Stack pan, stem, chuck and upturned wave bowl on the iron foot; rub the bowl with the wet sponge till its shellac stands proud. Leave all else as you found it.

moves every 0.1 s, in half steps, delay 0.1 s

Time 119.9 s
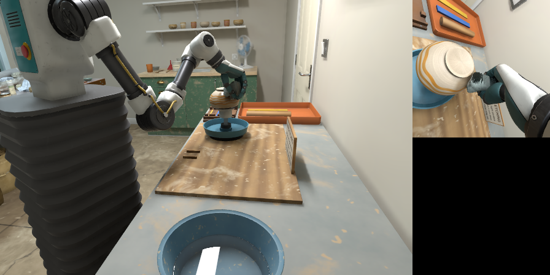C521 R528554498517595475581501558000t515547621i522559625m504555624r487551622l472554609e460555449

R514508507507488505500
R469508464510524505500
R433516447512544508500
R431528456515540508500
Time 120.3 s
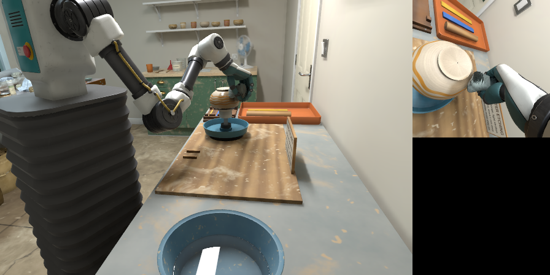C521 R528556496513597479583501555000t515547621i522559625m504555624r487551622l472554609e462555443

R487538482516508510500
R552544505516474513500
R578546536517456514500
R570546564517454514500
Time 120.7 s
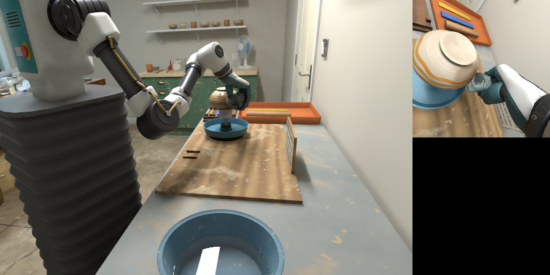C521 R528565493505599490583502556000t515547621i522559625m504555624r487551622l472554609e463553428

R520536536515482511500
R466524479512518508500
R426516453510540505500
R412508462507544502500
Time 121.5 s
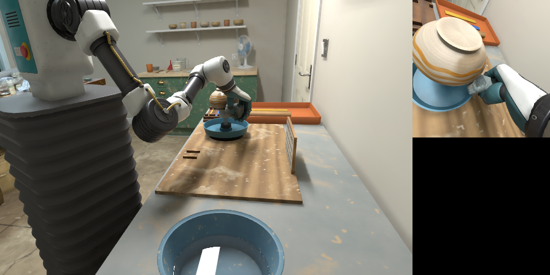C521 R529575497495600503578502562000t515547621i522559625m504555624r487551622l472554609e466548419

R525494532499480498500
R471494469497518497500
R431488444496540495500
R414480452496544495500
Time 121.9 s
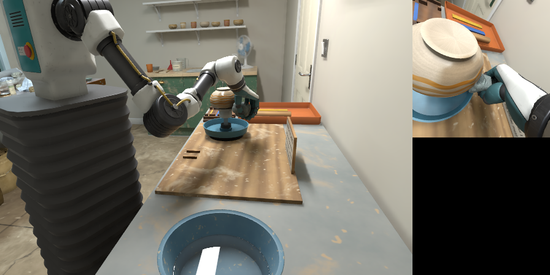C521 R528574495496600501581502559000t515547621i522559625m504555624r487551622l472554609e465549417

R467478483493516495500
R541480515490480495500
R581478549489458493500
R575472570488454492500
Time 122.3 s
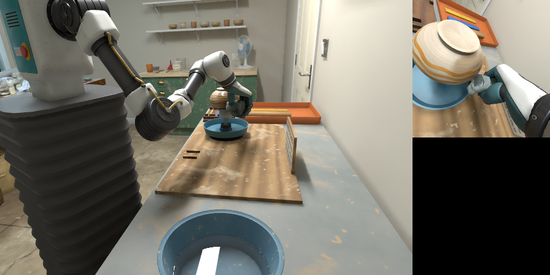C521 R529570494500600497580502560000t515547621i522559625m504555624r487551622l472554609e464549418

R523462533489480491500
R468456469488518489500
R431456444488538489500
R415460457488542489500
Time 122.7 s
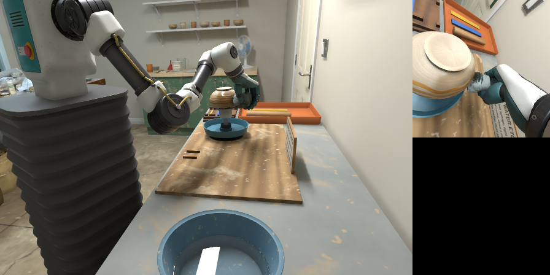C521 R530562495506599487579503561000t515547621i522559625m504555624r487551622l472554609e466551428

R433476481491532492500
R463492497496516498500
R486498502497508500500
R496500501
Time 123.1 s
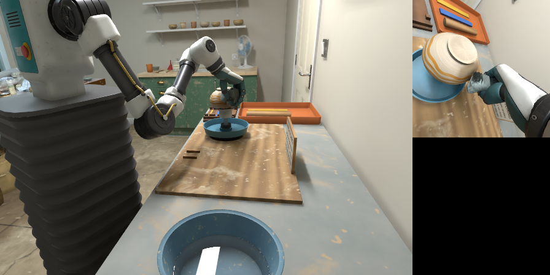C521 R521559492508598483587502549000t515547621i522559625m504555624r487551622l472554609e458556435

hold
hold
hold
hold
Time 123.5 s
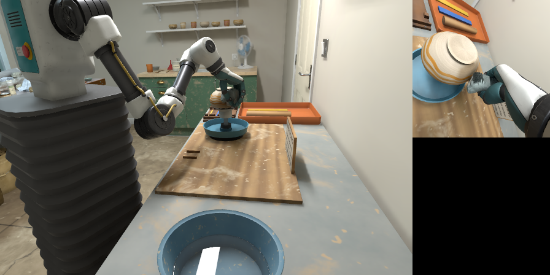C521 R521559492507598482588502548000t515547621i522559625m504555624r487551622l472554609e457557437

hold
hold
R523484515496494495500
R546472529491484489500
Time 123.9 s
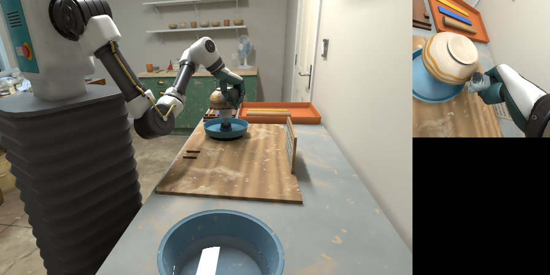C521 R522559493509598481587502549000t515547621i522559625m504555624r487551622l472554609e458557438

R554474551491470489500
R542486559491464492500
R507486523493488495500
R465484477495522497500
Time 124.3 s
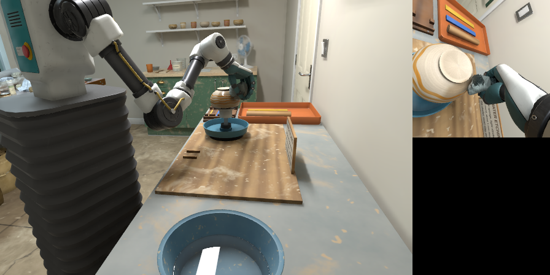C521 R531555501518596477577501563000t515547621i522559625m504555624r487551622l472554609e462554448

R435490464497540497500
R433498474499536498500
R484500493498506501500
R543500513500472503500
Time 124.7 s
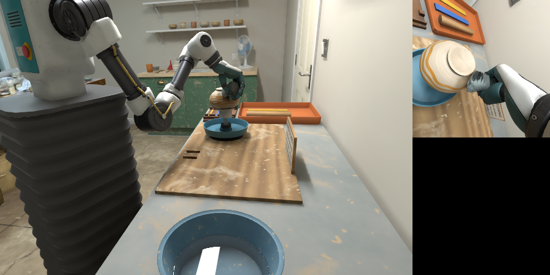C521 R521554495513595473589501546000t515547621i522559625m504555625r487551622l472554609e453558453

R567506535504454505500
R555512543505456506500
R512506508507488505500
R469498466504522502500
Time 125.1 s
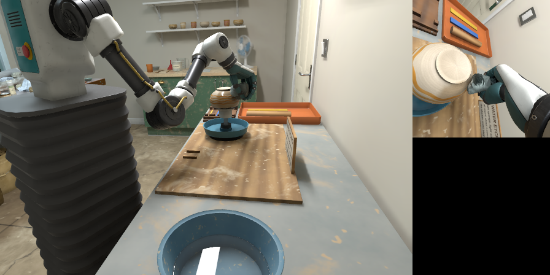C521 R533556502517596479572503569000t515547621i522559625m504555625r487551622l472554609e464553446

R434498454502540499500
R429498469499540498500
R477494498496508498500
R538488526493472498500
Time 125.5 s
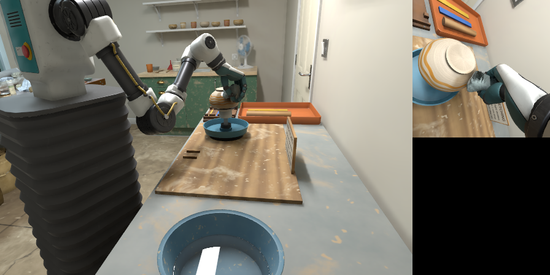C521 R522556494512597477587502550000t515547621i522559625m504555625r487551622l472554609e457557445

R562488547493454498500
R545494556495458497500
R506492519497488497500
R465490472500524497500
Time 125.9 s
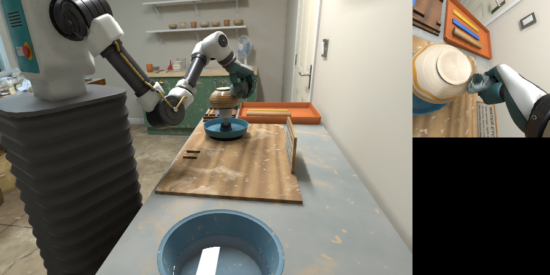C521 R533555503520595477570503572000t515547621i522559625m504555625r487551622l472554609e464553449

R438496453502542499500
R436506462503540503500
R490508488505508506500
R549510511508474506500
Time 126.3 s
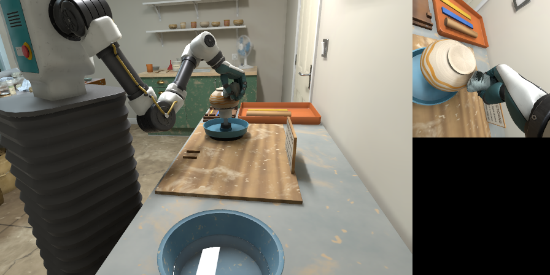C521 R524555496513596475584502555000t515547621i522559625m504555625r487551622l472554609e458557447

R574522537509456511500
R562532547512456514500
R520538504517488514500
R474544451517524514500
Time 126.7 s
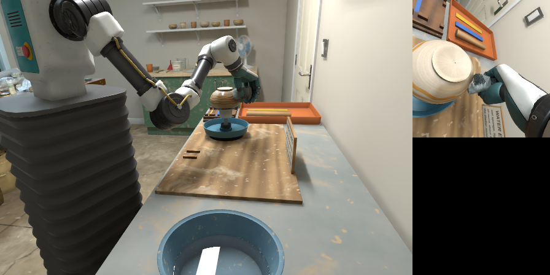C521 R536560502511598485567504574000t515547621i522559625m504555625r487551622l472554609e468550440

R428546438517542514500
R418542460518540511500
R476536497515508511500
R547526533511472509500
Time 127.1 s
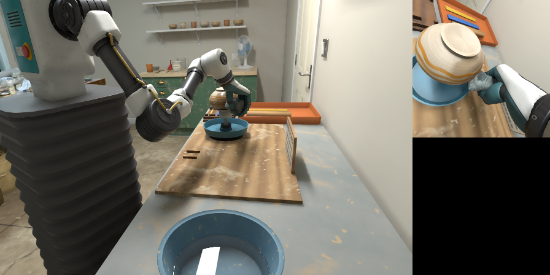C521 R523570492498600497583503555000t515547621i522559625m504555625r487551622l472554609e464550419

R575516563507454508500
R556512571505458506500
R508504525503488503500
R465498462502524499500
